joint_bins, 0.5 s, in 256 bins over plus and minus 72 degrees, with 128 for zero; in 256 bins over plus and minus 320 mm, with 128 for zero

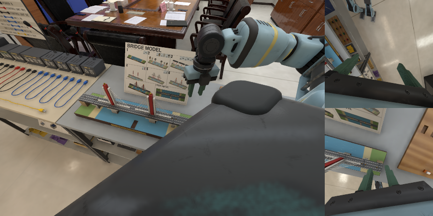R joints 105 84 -85 129 91 -93 -110, 339 -387 1024, 0 -1 -100, -44 -90 0, 34. L joints 127 65 -81 121 -68 109 -119, 358 303 1181, 0 0 -100, 0 100 0, 110. Torso joints 477. Base. Head -38 51. Camera 124 -47 1392, 50 -39 -78, -61 -79 0

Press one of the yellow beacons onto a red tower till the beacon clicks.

124 166 116 131 120 142 156 79 127 128 127 128 127 127 128 255 129 128 128 128 128 128
